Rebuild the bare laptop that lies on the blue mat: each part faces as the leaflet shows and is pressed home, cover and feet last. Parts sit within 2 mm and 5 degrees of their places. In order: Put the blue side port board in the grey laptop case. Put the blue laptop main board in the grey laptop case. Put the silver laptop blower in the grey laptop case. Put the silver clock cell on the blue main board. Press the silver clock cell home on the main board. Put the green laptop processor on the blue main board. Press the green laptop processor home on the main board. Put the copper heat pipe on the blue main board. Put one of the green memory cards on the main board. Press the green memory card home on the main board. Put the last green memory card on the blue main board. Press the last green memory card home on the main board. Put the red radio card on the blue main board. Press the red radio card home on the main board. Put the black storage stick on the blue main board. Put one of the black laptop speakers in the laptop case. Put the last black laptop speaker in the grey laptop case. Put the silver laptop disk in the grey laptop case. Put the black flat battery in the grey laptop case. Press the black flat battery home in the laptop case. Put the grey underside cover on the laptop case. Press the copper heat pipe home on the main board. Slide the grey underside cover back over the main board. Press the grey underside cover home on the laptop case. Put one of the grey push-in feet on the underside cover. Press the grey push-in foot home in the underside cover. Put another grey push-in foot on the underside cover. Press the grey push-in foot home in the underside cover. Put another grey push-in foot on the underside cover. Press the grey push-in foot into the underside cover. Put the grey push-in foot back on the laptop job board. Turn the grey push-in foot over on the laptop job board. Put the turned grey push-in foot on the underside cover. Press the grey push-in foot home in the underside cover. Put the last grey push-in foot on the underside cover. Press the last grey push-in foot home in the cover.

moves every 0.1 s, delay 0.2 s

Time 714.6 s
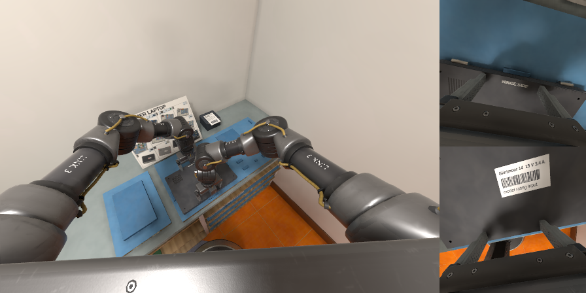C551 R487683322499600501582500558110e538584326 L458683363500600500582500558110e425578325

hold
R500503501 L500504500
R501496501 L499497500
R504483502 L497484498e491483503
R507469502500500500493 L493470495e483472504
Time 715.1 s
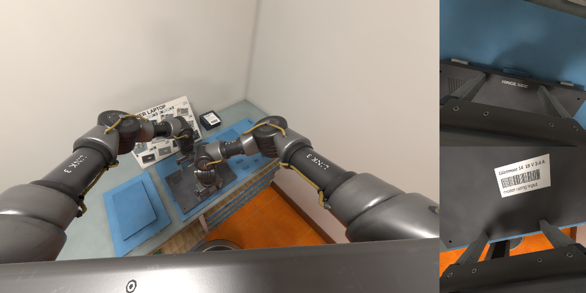C551 R487683321500600500582500558110e538584326 L458683362500600500582500558110e425578325

R513461503 L489461490
R519461504500500500480 L485460486
R525461508 L481460484
R530462510499500499486e533462512 L476462481
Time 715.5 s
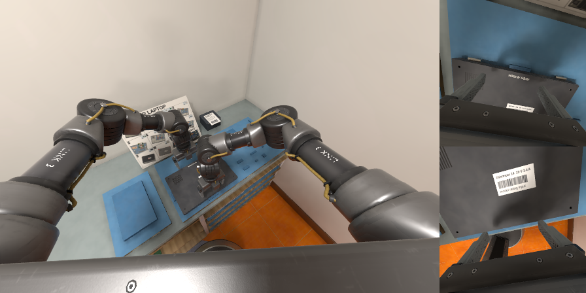C551 R492671322500600501582500558096e543577329 L456671359500600500582500558110e419569325

R535462512e538459510 L471462477
R541461513500500499486e544458507 L466461473
R546461514e552459503 L462461469
R551461515500500500485 L462462467
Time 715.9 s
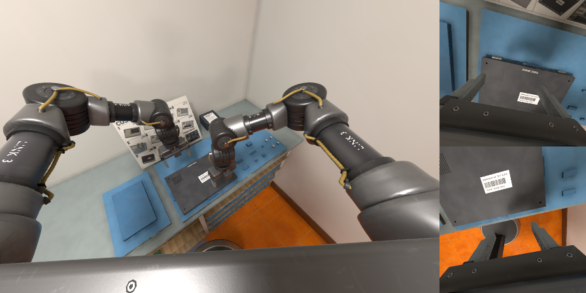C551 R504655326500600500582500558068e555563333 L446655351500600501582500558110e403557322

R554461517 L463461469
R553461517499500499486e555458489 L466461472
R548465515e546458486 L471464477
R543467514499500499493e542465484 L475468479
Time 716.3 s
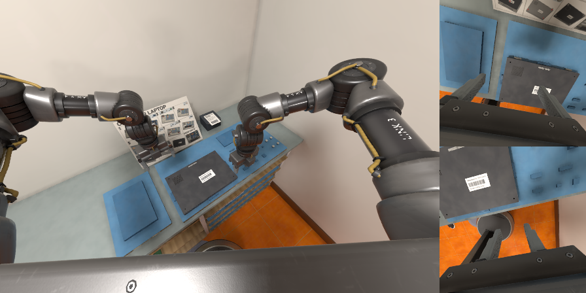C551 R526640333499600501582500558040e578548333 L432640339500600501582499558110e385546314

R536477511e537480485 L479478483
R529487510 L483488487
R523496508 L487497492
R518500507 L491500496
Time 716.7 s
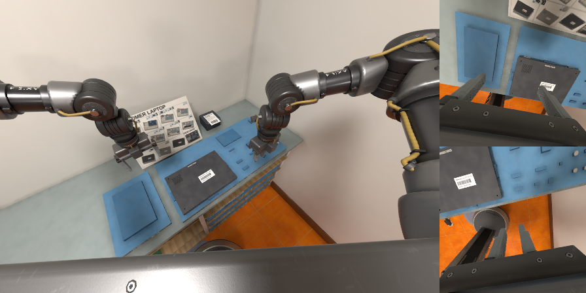C551 R542628338499600500582500558026e593534328 L422628331500600501582499558110e372537305

R512501505
R507501503 L497501499
R503500501 L499501499
hold
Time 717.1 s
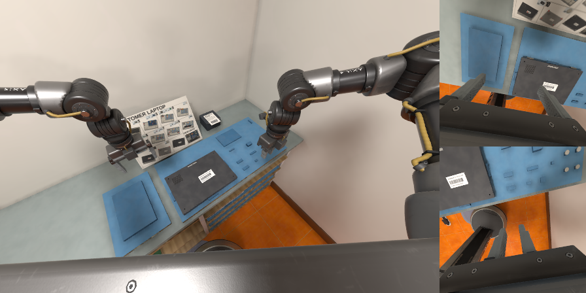C551 R549627340500600500582500558026e600533325 L420627329500600500582500558110e369536301

hold
hold
hold
B500500505
B500500515
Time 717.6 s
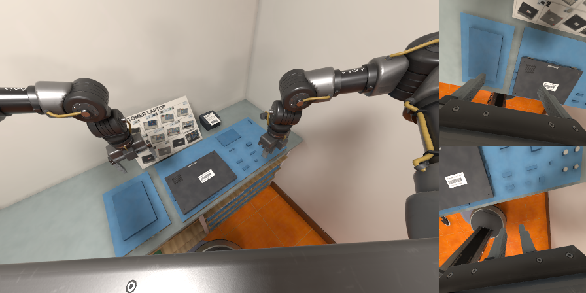C551 R550627340500600500582500558026e601533324 L420627329500600500582500558110e369536301

B500500527
R496500500 L496501500 B500500538
B500500548
L495502499 B500500557
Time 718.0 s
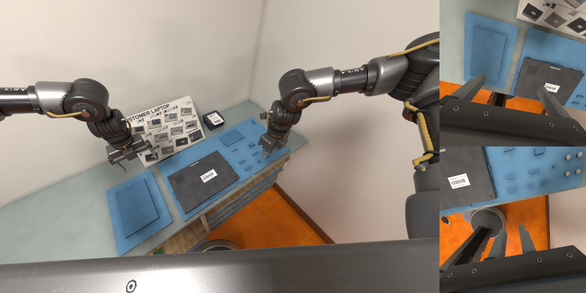C551 R549627340500600500582500558026e600533324 L419627329500600500582500558110e368537301

R496500500 B500500564
R497500500 B500500570
B500500576
L500500499 B500500579
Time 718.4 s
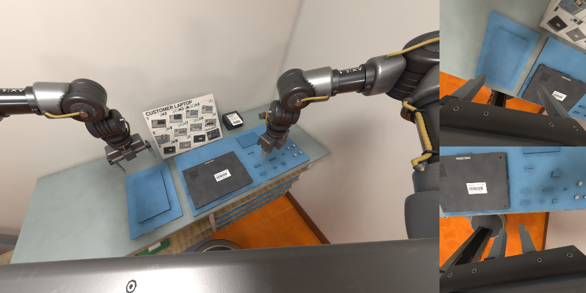C551 R548627340500600500582500558026e599533324 L419627329500600500582500558110e368537300

B500500580
L500500500500499500500 B500500580
B500500580
R499500500 B500500577
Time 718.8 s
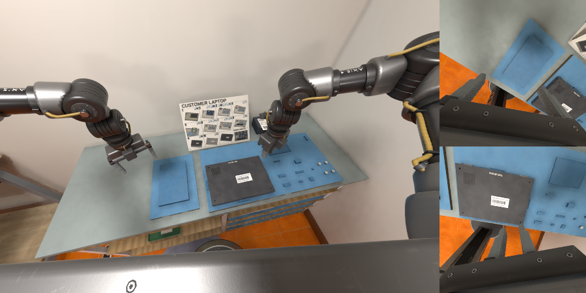C551 R549627340500600500582500558026e601533324 L420628329500600500582500558110e370536301

B500500572
B500500567
B500500558
B500500549
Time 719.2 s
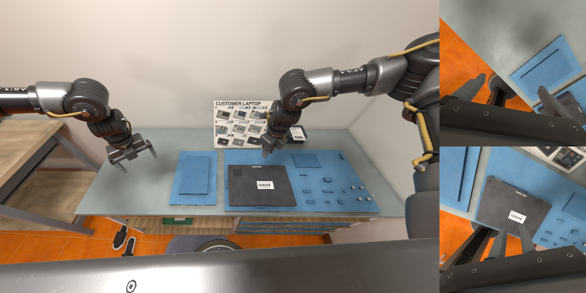C551 R550627342500600500582500558026e603534327 L420627330501600500581499559110e371537304

R504504504 L504502504 B500500539
R502502501 L502501502 B500500527
L500501500500501500500 B501500517
R500500499 L500501501
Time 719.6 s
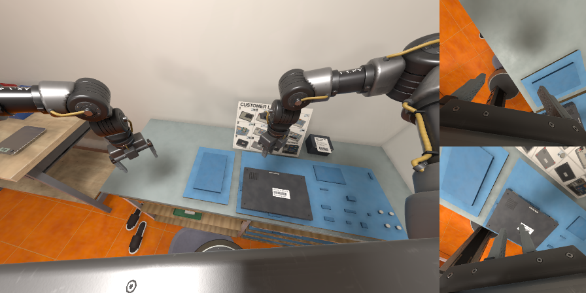C551 R550628342500600500582500558026e602534326 L421628331500600500581500559110e372537304

hold
hold
R502503503
hold
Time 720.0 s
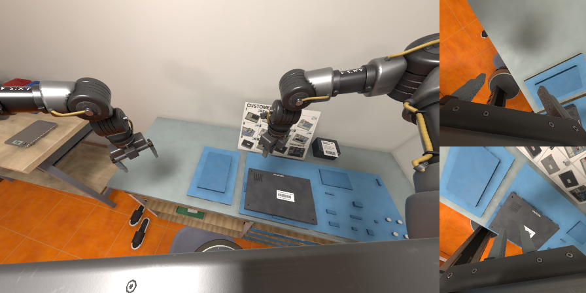C551 R551627342500600500582500558026e603534327 L421628331501600500582499558110e373537305

hold
R499502501
R502506500
R507513499
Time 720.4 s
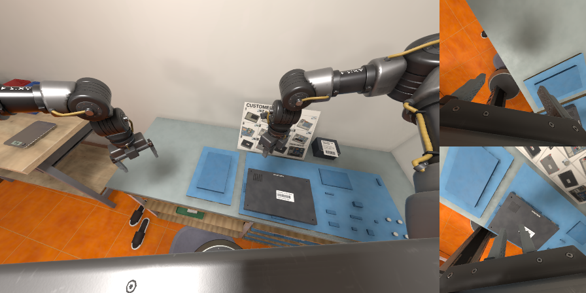C551 R551627342500600500582500558026e603534326 L421628331500600500582500558110e372537304

R513524497
R518533496
R525539493
R531540491500501500500
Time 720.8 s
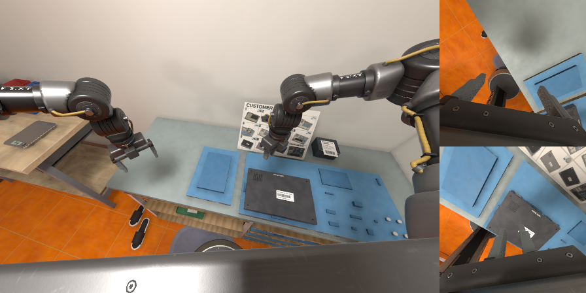C551 R553632341500600500582500558026e605537327 L421628331500600500582500558110e372537305

R538541488
R543541485
R550541483e541521472
R557541481500501500500e545520465
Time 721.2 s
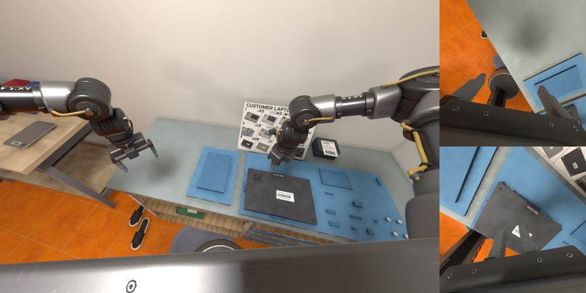C551 R565647337500600500582500557026e614548322 L421628331500600500582500558110e372537304

R562541479e548525456
R565541478e549525449
R566536478
R567531477500501500500
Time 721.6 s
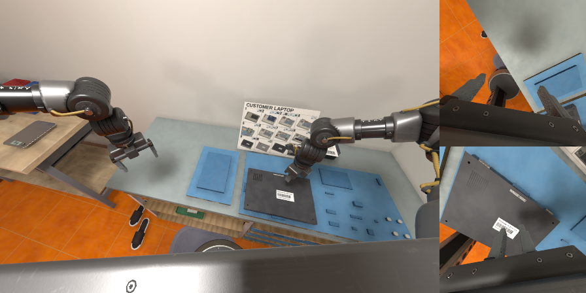C551 R587663329500600500583500556026e630558310 L421627331500600500582500558110e372537305

R566520477e536505445 L499502501
R566511478e533501443
R566504478501501500500e528494446
R566502478e523491449
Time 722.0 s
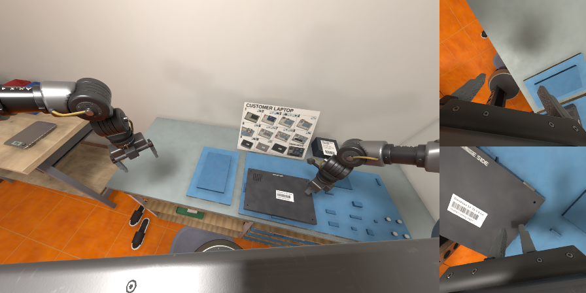C551 R613675320500600499583500556026e645564291 L421628331500600500582500558110e372537305

R565501478500501500500
R566502477 L500502502
R566502477
R566502478500501500500
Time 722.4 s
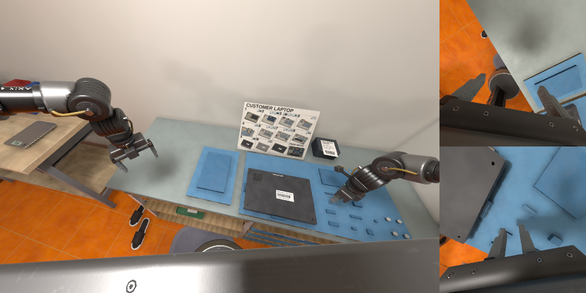C551 R640676311500600500584500555026e654562273 L421628331500600500582500558110e372537305

R562501479
R560501481
R554501482
R548501484500501499500
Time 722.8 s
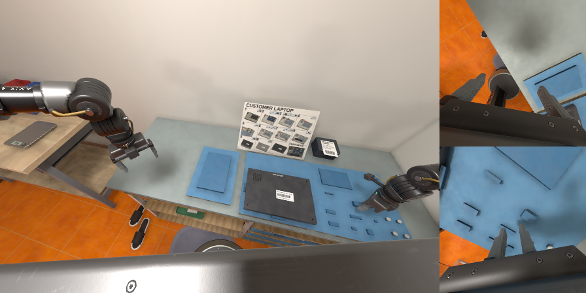C551 R666676301499600500584500554026e657561263 L421628331500600500582500558110e372537305

R541502486
R535503489
R528504491
R522506494
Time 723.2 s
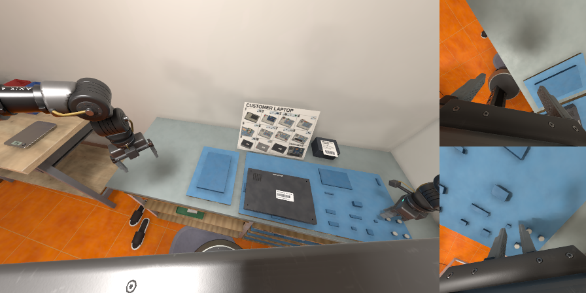C551 R686676294500600500584500553026e657562262 L421628331500600500582500558110e372537305

R515507496
R509508498
R504509499
R502509500
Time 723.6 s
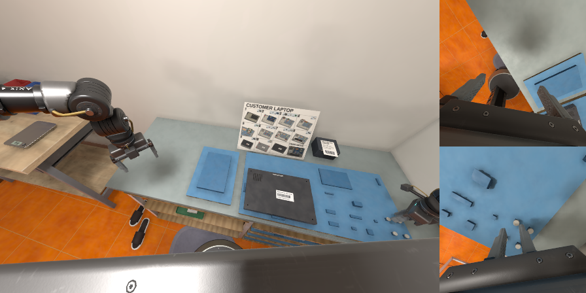C551 R695678291500600500584500554026e656566265 L421628331500600500582500558110e372537305

R500507501
R500505502
R500504501
hold
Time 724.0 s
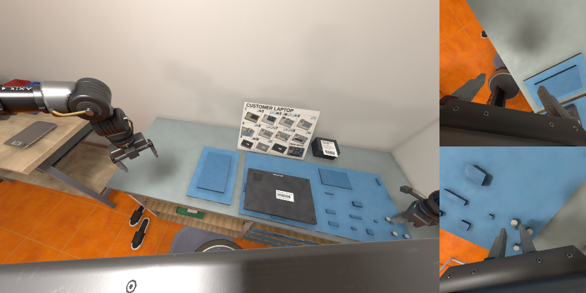C551 R697680290500600500584500554026e655568266 L421628331500600500582500558110e372537305

R500502501
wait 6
R501502501
hold
R501501502
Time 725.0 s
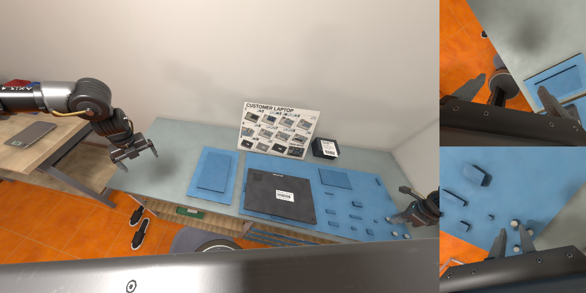C551 R697681290500600500584500553026e655569267 L421628331500600500582500558110e372537305

hold
hold
hold
hold
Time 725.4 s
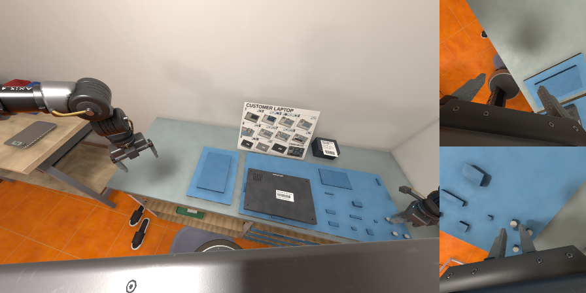C551 R697681290500600500585500553026e655569267 L421628331500600500582500558110e372537305

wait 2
R500509502
R501516504500500500496
R501518504
R501515503
R500510502
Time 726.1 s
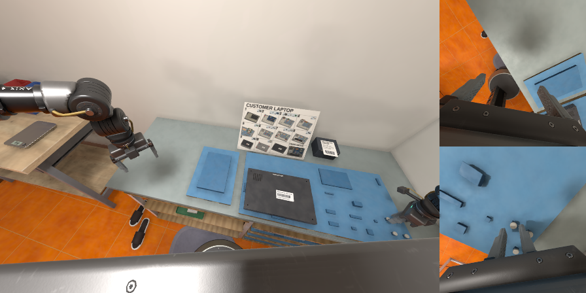C551 R697684291500600500584500554025e654572269 L421628331500600500582500558110e372537305

hold
hold
R500501500500500500495
R500501501
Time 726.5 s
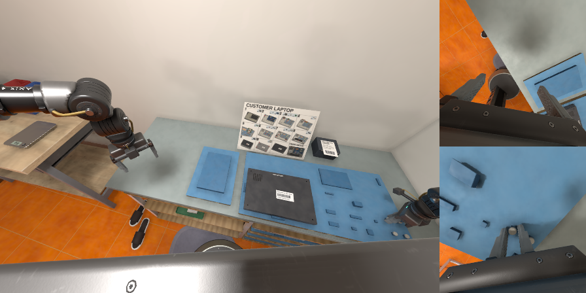C551 R697688291500600500584500554022e652576270 L421628331500600500582500558110e372537305

hold
hold
hold
R500501501500500500495
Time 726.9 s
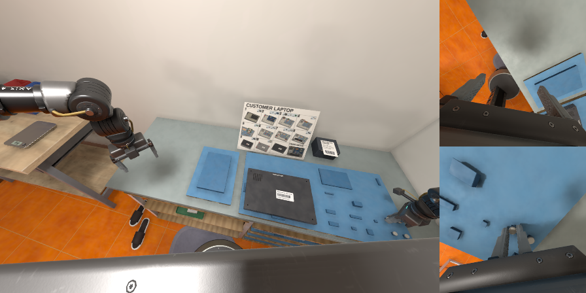C551 R697688291500600500584500554017e652576270 L421628331500600500582500558110e372537305

hold
R500501501500500500495
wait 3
R500496501
R500489501
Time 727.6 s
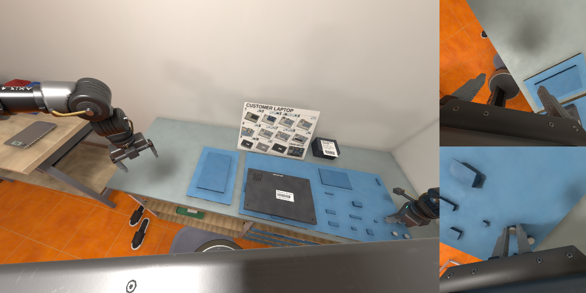C551 R697688291500600500584500554017e652576270 L421628331500600500582500558110e372537305

R498479501
R494474502
R488477505
R483484508
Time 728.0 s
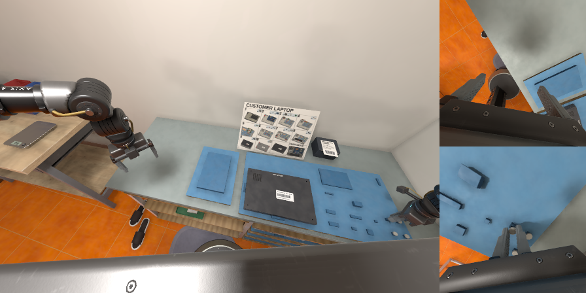C551 R697682292500600500584499554015e654571268 L421628331500600500582500558110e372537305

R477493512
R471499514
R464502516
R458501518
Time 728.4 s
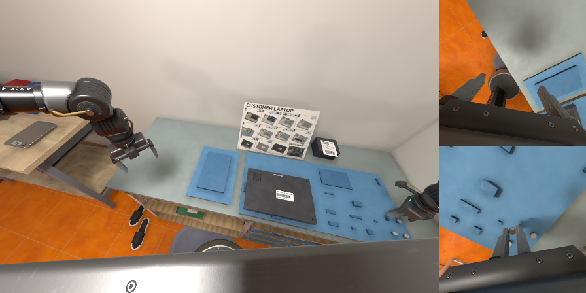C551 R689676295500600500584500553015e656564264 L421628331500600500582500558110e372537305

R451501521
R445500523
R440501526
R438501527
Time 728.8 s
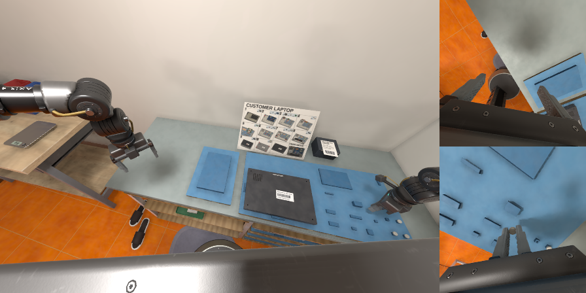C551 R672676302500600500585500553015e657562263 L421628331500600500582500558110e372537305

R436502527
R436501527
R437501527
R438501526
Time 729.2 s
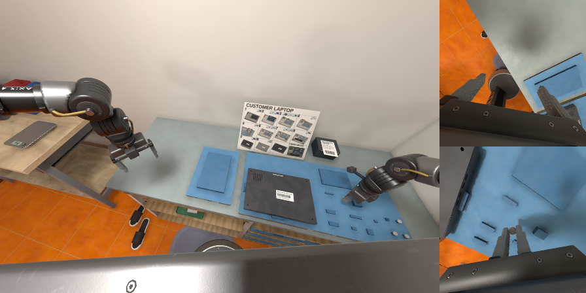C551 R647676312500600500585500553015e655563270 L421628331500600500582500558110e372537305

R438502526e483507536
R437502526e480506538
R436501527e475508541
R436501527e471510541
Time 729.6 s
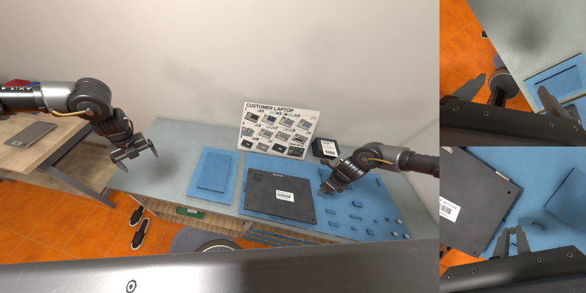C551 R622676322500600500585500553015e649567283 L421628331500600500582500558110e372537305

R437501527e467508542
R437501527
R437501527
R437502527
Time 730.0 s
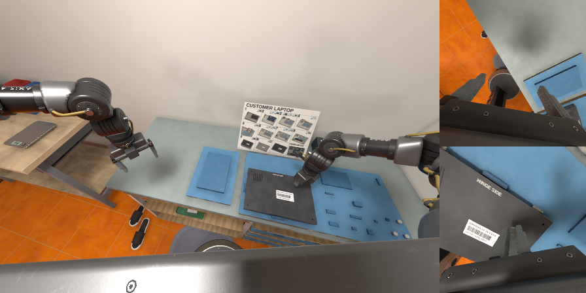C551 R596676333500600500585500553015e636571301 L421628331500600500582500558110e372537305

R439502526
R443502524
R448501522
R454501520
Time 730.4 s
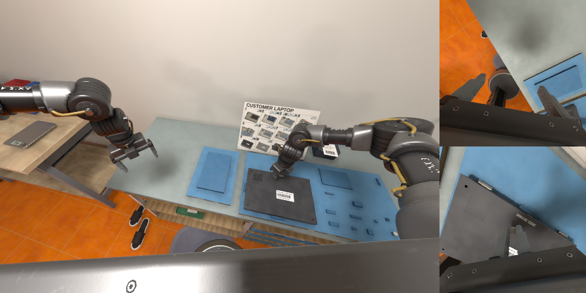C551 R572676343500600500585500553015e618575317 L421628331500600500582500558110e372537305

R461501517
R466501515 L500501501
R473502512
R478502510
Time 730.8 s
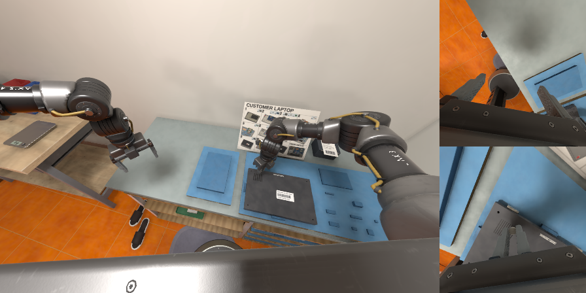C551 R554676350500600500585500553015e601577326 L421628331500600500582500558110e372537305

R485503507
R491504505
R497505503
R500506502
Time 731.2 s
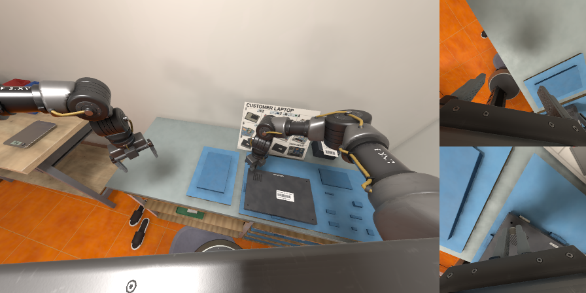C551 R546676353500600500585500553015e592578329 L421628331500600500582500558110e372537305

R500506501
R500506501
hold
R500504501
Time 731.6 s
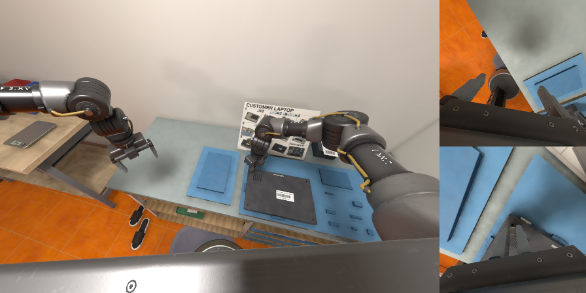C551 R545678353500600500585500553015e591579329 L421628331500600500582500558110e372537305

hold
hold
hold
hold
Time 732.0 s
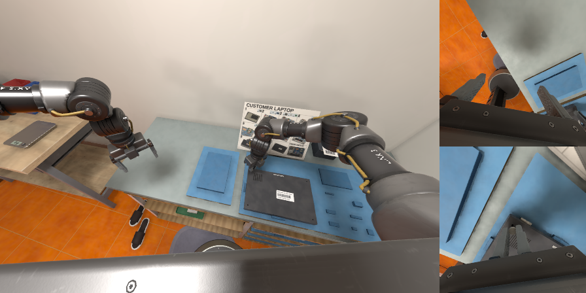C551 R545678353500600500585500553015e591580329 L421628331500600500582500558110e372537305

hold
hold
hold
R500502502
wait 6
R500506501
R500510501
R500512501
R499511502
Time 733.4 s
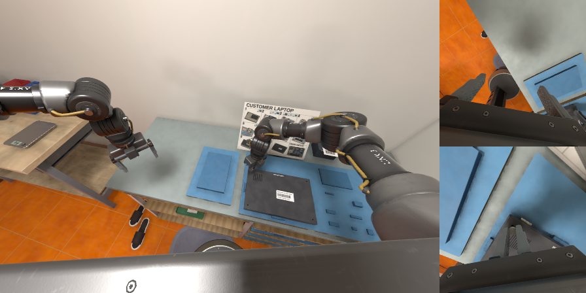C551 R545679353500600500585500553015e590580329 L421628331500600500582500558110e372537305

R500510502
R500508502500500500510
R500505501500500500506
hold
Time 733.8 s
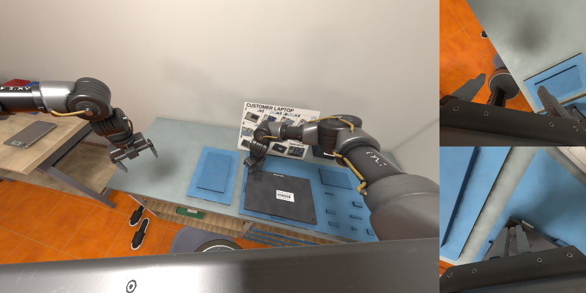C551 R545683354500600500585500553015e589582329 L421628331500600500582500558110e372537304

hold
hold
R500498502
R500495502
R500494502
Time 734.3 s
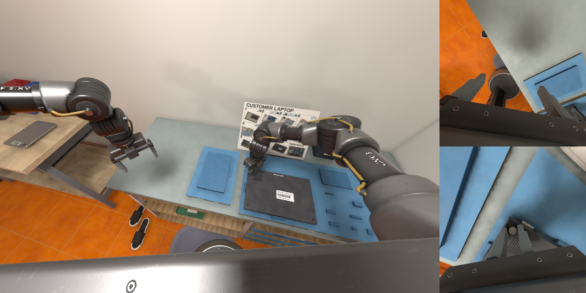C551 R545683354500600500585500553021e589583328 L421628331500600500582500558110e372537305

R500497501
R500499501
hold
hold
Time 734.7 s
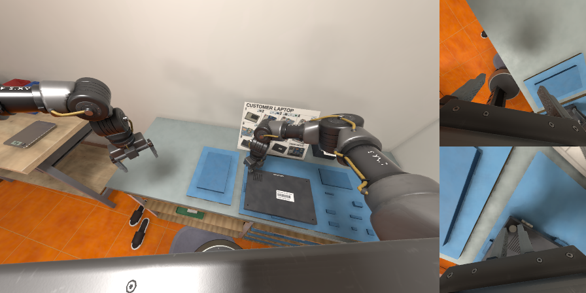C551 R545681354500600500585500553021e590581329 L421628331500600500582500558110e372537305

R500502502500500500479
hold
hold
hold
hold
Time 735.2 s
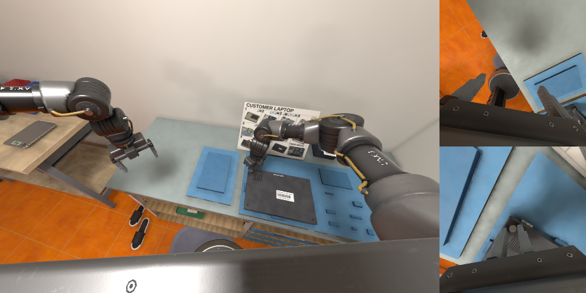C551 R545681354500600500585500553014e590581329 L421628331500600500582500558110e372537305

hold
hold
R500505501
R500508501
R500510501
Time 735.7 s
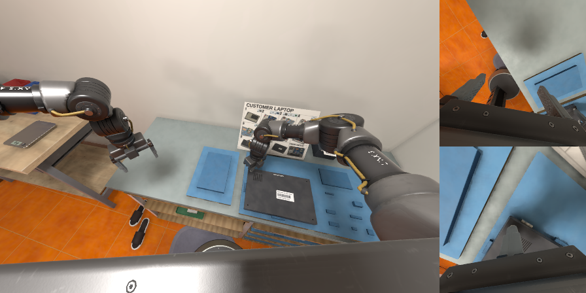C551 R545681354500600500585500553000e590581329 L421628331500600500582500558110e372537305

R500509501
R500511501
R500513501
R500513501
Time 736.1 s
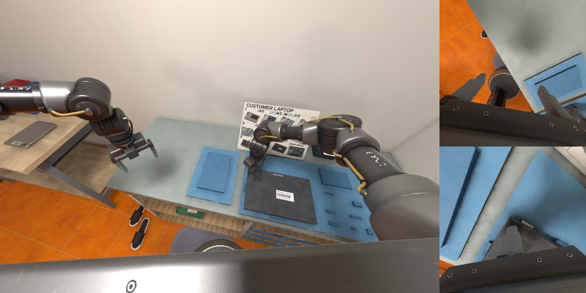C551 R545682354500600501585500553000e589582329 L421628331500600500582500558110e372537305

hold
hold
R501507501
R501501501
R504492499e510488501
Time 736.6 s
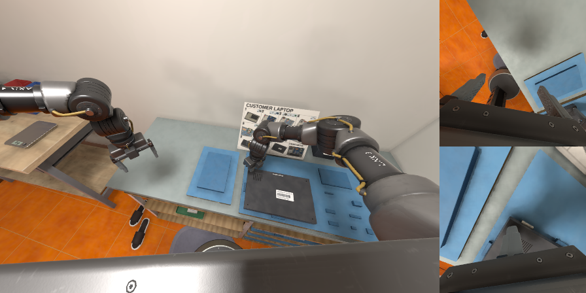C551 R545683355500600501585499553000e589583330 L421628332500600500582499558110e372537306

R508483497500500500510
R514482493500500500506
R519490489500500500508
R526497487
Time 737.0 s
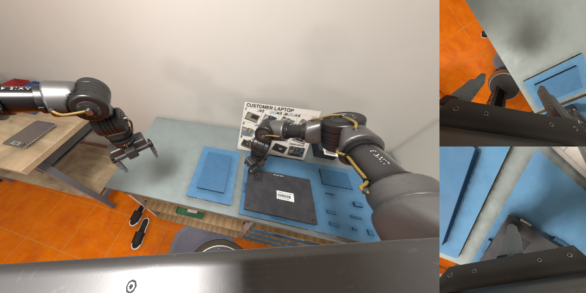C551 R546679353500600500585500553000e592579328 L421628331500600500582500558110e372537304

R531501486499500500503
R539503483
R544503479499500500505 L501502503
R550502475
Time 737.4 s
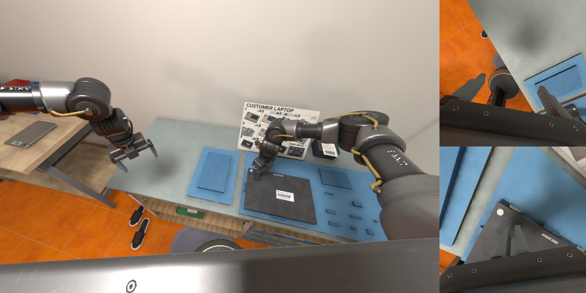C551 R556676348500600501585500553011e602577326 L421628331500600500582500558110e372537305

R555502472500500500504
R557502471 L500501500
R559502470500500500504
R559502470
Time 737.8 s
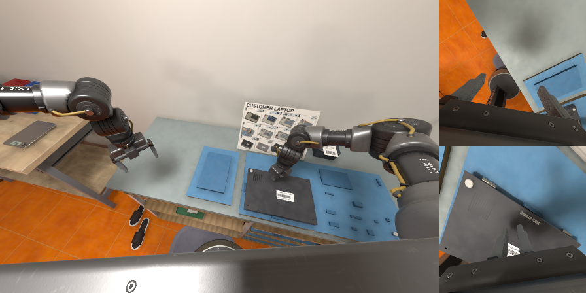C551 R575676338500600500585500553020e620575315 L421628331500600500582500558110e372537304

R560502470
R561502470e541484449
R561502470
R560502470
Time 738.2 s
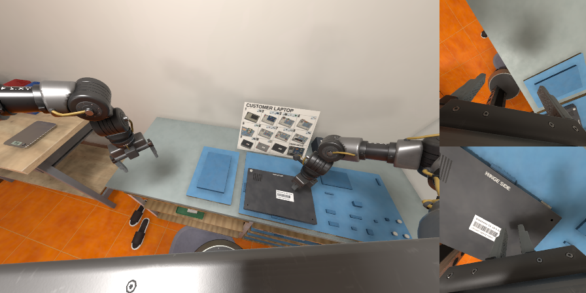C551 R599676326500600500585500553024e639572298 L421628331500600500582500558110e372537305

R560502470500500500503
R560501469
R560501469
R559501470
